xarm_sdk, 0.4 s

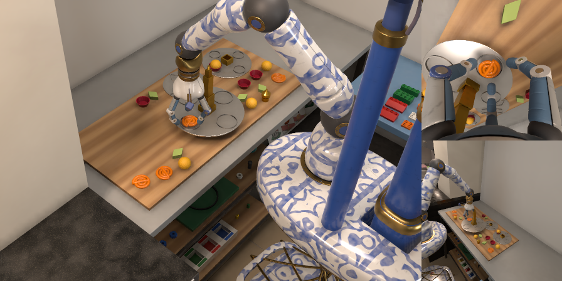R 476 128 81, 0 0 -100, 94 34 0, 58, tips 0 -37 146, 33 18 147, -32 18 146. Base. Camera -419 944 1188, 50 -51 -71, -69 -72 4
arm.set_servo_cartesian([476.4, 127.5, 81.3, -179.9, -0.2, 109.8])
arm.set_gripper_position(348)
arm.move_thumb(0.0, -37.1, 146.4)
arm.move_index(32.8, 18.4, 146.7)
arm.move_middle(-31.9, 18.0, 146.1)
base.move(0.0, 0.0, 0.0)

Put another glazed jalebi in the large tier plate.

arm.set_servo_cartesian([452.4, 218.0, 89.1, -179.8, -0.2, 109.8])
arm.set_gripper_position(347)
arm.move_thumb(0.0, -36.6, 146.4)
arm.move_index(33.3, 18.1, 146.3)
arm.move_middle(-31.8, 17.9, 146.1)
base.move(-0.2, 0.0, 0.0)
